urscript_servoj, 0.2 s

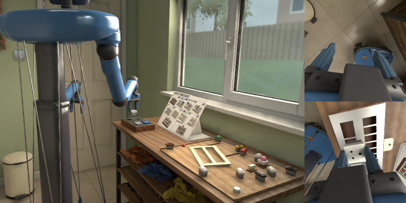R joints -9 27 86 0 -113 -42, 581 -136 127, 0 -1 -100, 78 -63 1, 44. L joints 16 20 87 0 -108 -16, 536 351 75, 0 0 -100, 0 -100 0, 94. Torso joints 681. Base. Camera -1127 -926 548, 92 34 -18, 35 -94 2
servoj([-0.1573, 0.4757, 1.4982, -0.0043, -1.9704, -0.7333]) # right
rq_move(136) # right
servoj([0.2873, 0.3556, 1.5256, 0.0000, -1.8817, -0.2872]) # left
rq_move(0) # left
set_torso([0.681])
set_base([0.000, 0.000, 0.0000])

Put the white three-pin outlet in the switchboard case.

servoj([-0.1499, 0.4719, 1.5048, -0.0001, -1.9716, -0.7388]) # right
rq_move(162) # right
servoj([0.2803, 0.3515, 1.5370, -0.0036, -1.8870, -0.2814]) # left
set_base([0.011, 0.032, 0.0014])
